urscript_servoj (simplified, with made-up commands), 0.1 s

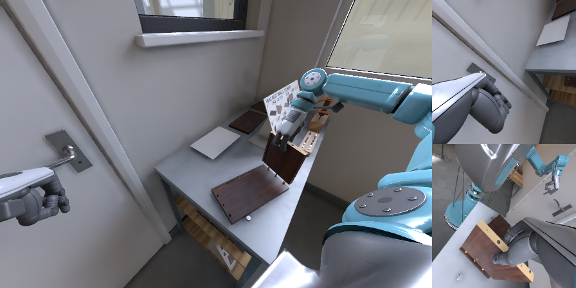R joints 42 99 -33 96 129 -89 -90, 351 -481 960, -3 -10 -99, 0 100 -10, 10, tips 15 28 127, 21 54 123, 2 52 121. L joints 87 41 -59 129 61 -98 61, 469 126 1009, 0 0 -100, -97 26 0, 0, tips 21 -44 80, 18 -48 125, 6 -43 74. Torso joints 236. Base. Head -35 39. Camera 168 -49 1300, 63 -45 -63, -58 -82 0
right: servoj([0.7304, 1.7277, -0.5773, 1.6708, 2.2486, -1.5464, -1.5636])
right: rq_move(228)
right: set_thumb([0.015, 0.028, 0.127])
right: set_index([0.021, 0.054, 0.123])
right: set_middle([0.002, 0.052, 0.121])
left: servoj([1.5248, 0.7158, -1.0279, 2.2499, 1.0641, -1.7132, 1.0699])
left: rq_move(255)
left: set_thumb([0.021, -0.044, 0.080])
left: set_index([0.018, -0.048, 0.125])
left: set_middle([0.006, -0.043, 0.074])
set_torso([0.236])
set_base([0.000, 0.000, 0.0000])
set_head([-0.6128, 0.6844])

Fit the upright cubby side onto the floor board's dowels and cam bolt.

right: servoj([0.7299, 1.7304, -0.5815, 1.6746, 2.2501, -1.5414, -1.5651])
right: rq_move(255)
right: set_thumb([0.014, 0.050, 0.121])
right: set_index([0.020, 0.045, 0.119])
right: set_middle([0.005, 0.041, 0.114])
left: servoj([1.5244, 0.7166, -1.0276, 2.2505, 1.0642, -1.7128, 1.0699])
left: set_thumb([0.022, -0.044, 0.081])
left: set_index([0.017, -0.048, 0.124])
left: set_middle([0.006, -0.043, 0.075])
